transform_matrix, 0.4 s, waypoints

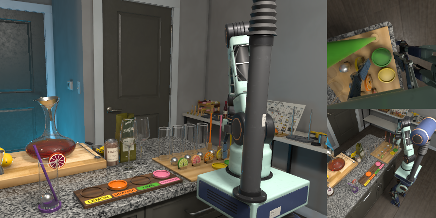R 334 -267 964, 0 0 -100, -100 0 0, 82. Base. Camera -521 728 1397, 81 -56 -16, -57 -82 2
matrix: -0.004 -1.000 0.002 0.334 -1.000 0.004 -0.002 -0.267 0.002 -0.002 -1.000 0.964; gripper: 0.082
base: 0.000 0.000 0.000

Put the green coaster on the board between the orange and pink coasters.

matrix: -0.004 -1.000 0.004 0.334 -1.000 0.004 -0.003 -0.267 0.003 -0.004 -1.000 0.954
